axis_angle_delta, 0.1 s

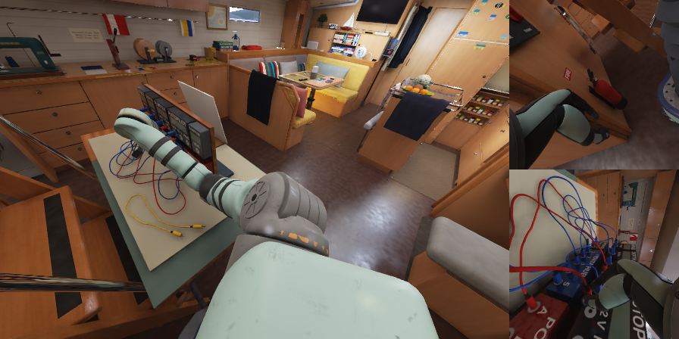R 535 -540 1023, -30 -60 -74, 89 -45 0, 2, tips 11 28 105, 13 48 107, 6 37 55. L 131 338 538, 0 0 -100, -99 17 0, 13, tips 13 -21 105, 13 -57 105, 5 -37 62. Base. Head -72 40. Camera 63 -81 1415, 17 -73 -66, -95 -30 8

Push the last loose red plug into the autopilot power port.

right position: -0.1 -0.3 0.0; rotation: 0.35 -0.94 0.00 0.4; gripper: 0.0; thumb: 0.1 1.1 -0.3; index: 0.2 -1.1 -0.3; middle: 0.0 0.0 0.0
left position: 0.0 0.0 0.0; rotation: 0.13 -0.99 0.00 0.1; thumb: 0.0 0.0 0.0; index: 0.0 0.0 0.0; middle: 0.0 0.0 0.0
base: 0.0 0.0 0.0
